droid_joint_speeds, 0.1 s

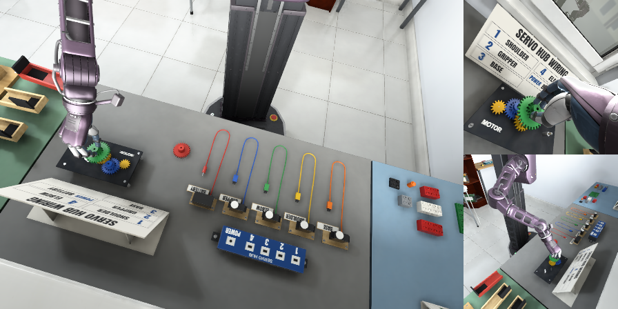R joints 32 77 -55 86 51 -37 47, 467 -480 124, 0 0 -100, 93 -36 0, 12, tips 13 26 105, 20 50 105, 6 51 105, -8 35 51, -18 33 46. Torso joints 709. Base. Camera 738 -174 705, -42 8 -90, 0 100 9

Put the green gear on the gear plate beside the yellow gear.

[0.11, -0.17, -0.18, -0.63, 0.27, 0.27, -0.32, 1.00, 0.000, 0.000, 0.000, 0.000, 0.000, 0.000, 0.000, 0.000, 0.000, 0.000, 0.000, 0.000, 0.000, 0.000, 0.000, 0.008, 0.000, 0.000, 0.00]
